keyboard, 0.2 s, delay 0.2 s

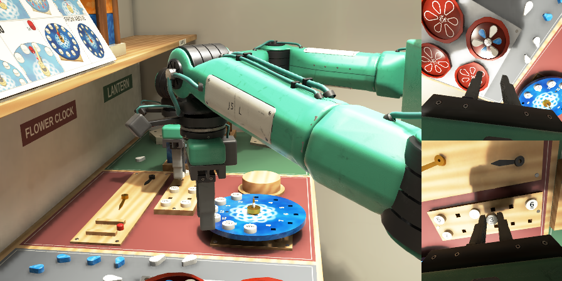R -84 386 1137, 0 100 0, 16 0 99, 21. L -15 298 681, 0 100 0, -11 0 99, 36. Base. Camera 435, -1 26 96, 100 3 0

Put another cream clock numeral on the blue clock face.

R> d35 r6 s31 x21
